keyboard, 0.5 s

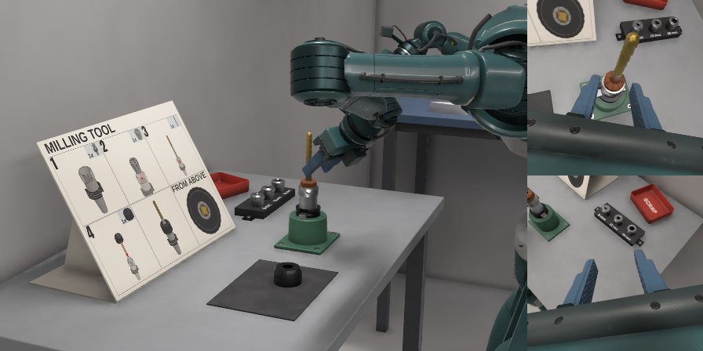R 235 357 1900, -72 66 -23, -46 -19 87, 50. L 106 436 1578, -49 68 54, 75 1 66, 40. Base. Camera 599, 0 28 96, 100 0 0

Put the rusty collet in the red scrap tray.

L> a23 f1 w27
